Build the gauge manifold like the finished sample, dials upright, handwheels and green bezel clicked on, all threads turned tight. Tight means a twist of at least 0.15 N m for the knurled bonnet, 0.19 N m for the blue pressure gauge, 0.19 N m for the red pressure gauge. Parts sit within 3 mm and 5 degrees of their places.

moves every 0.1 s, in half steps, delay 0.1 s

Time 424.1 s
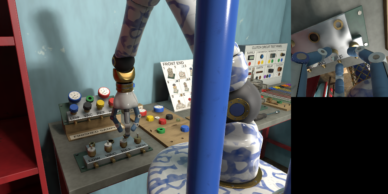C517 R485585429500600500593500462035t500474647i522513647m478513646e514464379

R548500600500508500500
R548502600500506500500
R546504599500508500500
R548504600502508501500
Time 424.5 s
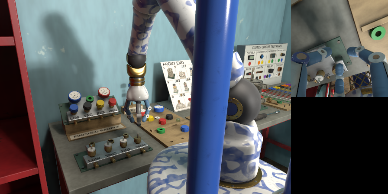C517 R495585451500600499590500457035t500474647i522513647m478513646e512469391

R548506600502508501500
R548508600502508501500
R546510599502508499500
R546512597502508499500
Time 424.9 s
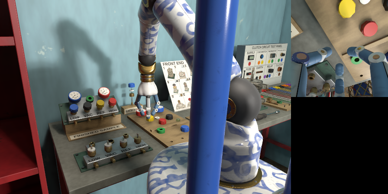C517 R505586473500600499588500452035t500474647i522513647m478513646e512476405

R543512592500506500500
R541514588502506501500
R533514571502506501500
R524510550502506501500
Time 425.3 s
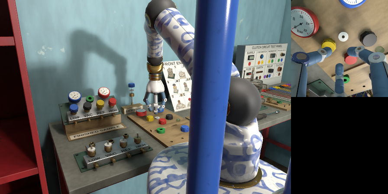C517 R514589493500600499585500448035t500474647i522513647m478513646e514487420

R514506526
hold
hold
hold
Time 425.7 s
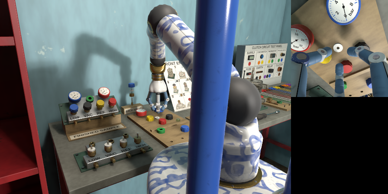C517 R517590498500600500584500446035t500474647i522513647m478513646e516492425

hold
hold
R498498499
hold
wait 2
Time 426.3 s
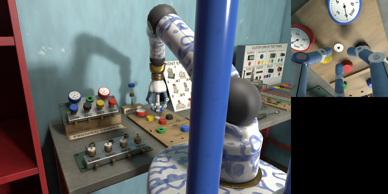C517 R516590497500600500584500446035t500474647i522513647m478513646e516492425

R498526499
R496548499
R496546499
R501528498
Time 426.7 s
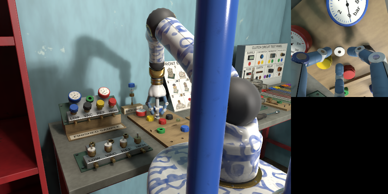C517 R516596497500600500584500446035t500474647i522513647m478513646e515494426

R502516499
R500506500
R500504500
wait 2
Rt500505500i496497500m504498500
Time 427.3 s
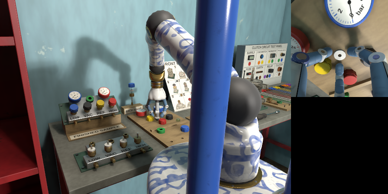C517 R516599497500600500584501446035t500475646i522513647m478513646e515496427

hold
Rt500505500i496497500m504498500
Rt500505500i495497500m504498500
Rt500505500m504498500
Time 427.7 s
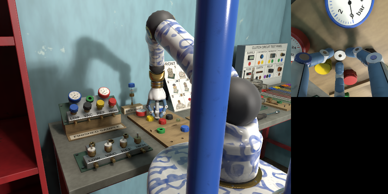C517 R516599497500600501584501446026t500479647i519510647m481511646e515496427

Rt500505500i495498500m504498500
Rt500505500i495497500m504498500
Rt500501500i499500500m504497500
Rt500502499i497498498m503498499
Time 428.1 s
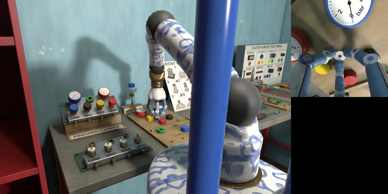C517 R516599497500600501584501446018t500483647i515509647m485509647e515496427

Rt500506497i492496496m507496496
R500504500
R500500500m505497497
R500494500
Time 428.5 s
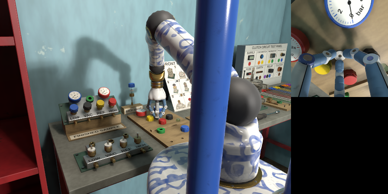C517 R516599497500600500584500446015t500484646i514508646m487508646e515496427

R500486500
R499472496m505497498
R497456487t500504498i494496497m506497497
R490448468i493496496m507496496
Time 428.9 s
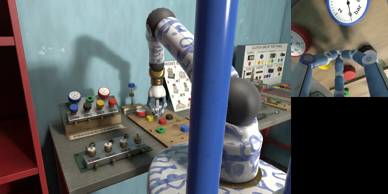C517 R516595497500600500584500446010t500487645i511506645m488506645e515494426

R480444443500498500500t500505497i492495495m508496495
R474448420t500506497m509496495
R471458409498498499500
R468470402498498499500
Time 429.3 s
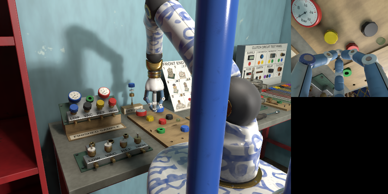C517 R511584483500600501585501447010t500487645i511506645m488506645e514482415

R468478402
R467482400498498499500
R467488400
R467492398498498499500
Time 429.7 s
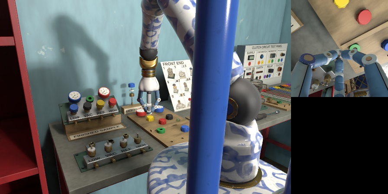C517 R504579462500600501585501448010t500487645i511506645m488506645e515471398

R467496398
R466500402498498499500
R469502409498498499500
R474504420498498499500
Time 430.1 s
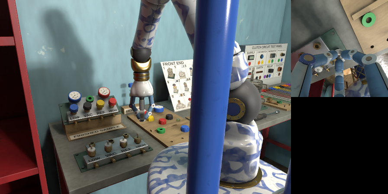C517 R497579440500600501586500449010t500487645i511506645m488506645e518463384

R480506437
R486506459498498499500
R495502482
hold
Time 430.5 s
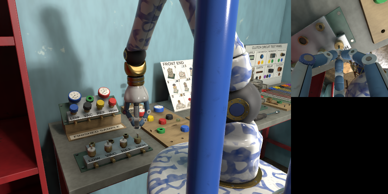C517 R493580428500600500587500450010t500487645i511506645m488506645e521461377

hold
hold
R501510502
R501518502
R500520500
